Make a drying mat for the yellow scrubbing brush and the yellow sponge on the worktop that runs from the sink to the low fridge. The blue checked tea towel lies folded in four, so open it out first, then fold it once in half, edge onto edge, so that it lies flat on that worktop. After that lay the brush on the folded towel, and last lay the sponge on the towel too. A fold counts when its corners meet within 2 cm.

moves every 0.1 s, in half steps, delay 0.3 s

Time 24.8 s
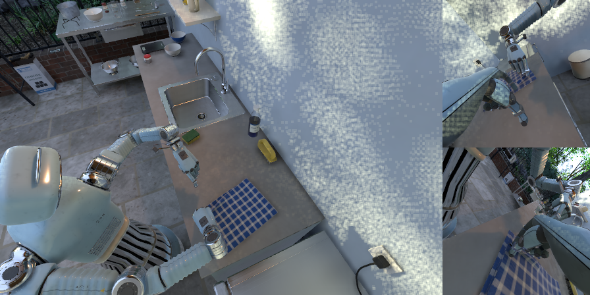C553 R474740322521597512442503582000t518573627i517599628m507569582r491563572l480561563e425691257 L456722368496600496437501578049t516462627i516361627m507431582r491437572l480439563e373708420

Ri501495500
Ri501495500
Rt498497500i501495500
Rt499515495i501492497m500501498r500500498l500500499
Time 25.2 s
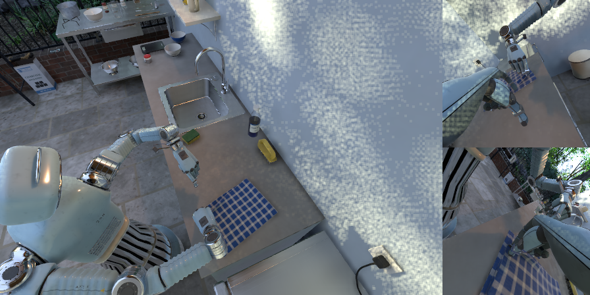C553 R474740322521597512442503582000t518573628i518596628m507567582r491563572l480561563e425691257 L456722368496600496437501578049t516462627i516361627m507431582r491437572l480439563e373708420

Rt500523492i503483493m500500497r500499496l501500496
Rt500528488i504477488m500499496
Rm500499496r500500496l501500496
Rm500499496r500500496l501500497
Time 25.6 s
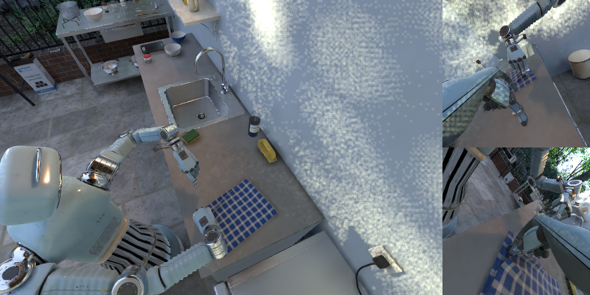C553 R474740322521597512442503582000t518577627i518592627m507568582r491563571l479561561e425691257 L456722368496600496437501578049t516462627i516361627m507431582r491437572l480439563e373708420

Rr500500496l501500497
R497498501r500500496l501500497
Rm501499496r499500496l500500497
R499500502r499500496l500500497
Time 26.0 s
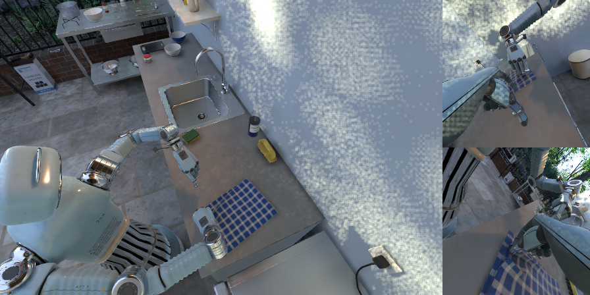C553 R474740322521597512442503582000t518578627i519592627m507568581r491562566l480561557e425691257 L456722368496600496437501578049t516462627i516361627m507431582r491437572l479439563e373708420

R499500502l500500497
Rr500501497l500501497
hold
Rr500502498
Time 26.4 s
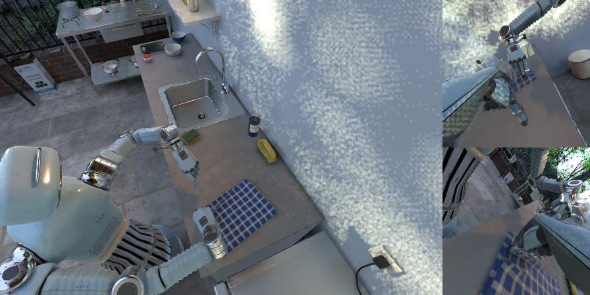C553 R474740323521597512442503582000t518578627i519592627m507568581r491561562l479561553e425691257 L456721367496600496437501578049t516462627i516361627m507431582r491437572l480439563e373708420

Rr499502499
Rr499502499
Rr499502499
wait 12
R499478497e503486490 Lt500490501i500506501
R503456495e505472487 L499500497
R511444486500502500500 L501500491t500496500i500506500
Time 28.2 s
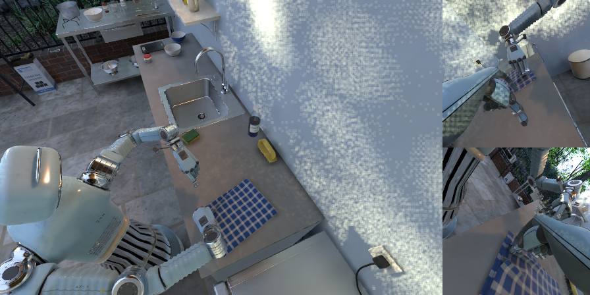C553 R474739323521597512442503582000t518578627i519592627m507568581r490564558l478562551e425691257 L456722368496600496437501578049t516462627i516361627m507431582r491437572l480439563e373708420

R519440476502506501500 L505500480t500496500i500505500
R524448472502516501500 L515502455501500498500t500501500i499500500
R526460471502526501500 L522502432504502498500t500497500i500502500m500501497r500500498l501500498
R530464469502530501500 L525502419504502498500i500502500m500501500r499500500l501500500
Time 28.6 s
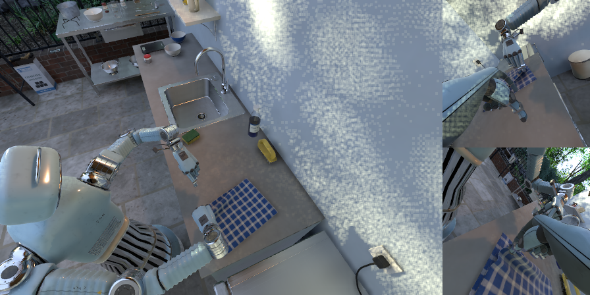C553 R476730321521597512443503582000t518578627i519592627m507568581r490564558l478562551e426686255 L456722366496600496437501578039t517455628i516367627m507430582r491437572l480439563e373708420

R533464464502530501500t500524489 L526504418502502497500t499498500i500503500m500501499r500500499l501500499
R536464463502530504500 L525508422503504495500t499498500i500503500m500501496r500500497l500500498
R538466460502532504500 L525510426503504495500t499499500i500501500m500501500r500500501l500500501
R541468454501534503500 L528520433
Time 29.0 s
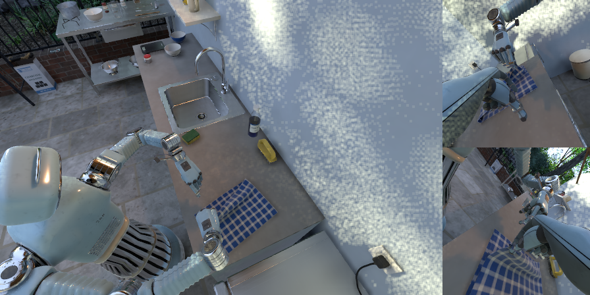C553 R482721314522597508460501591000t518579627i519592627m507568581r490564558l478562551e426683247 L461723352497600498438500579036t517453628i516370627m507430581r490437571l480439562e383707421

R544472449498532503500 L530528438499502497500i500499500l501500502
R544476449498532503500 L526536448499504497500
R542480453500530504500 L524540459498504499500
R531484463501524503500 L520536470
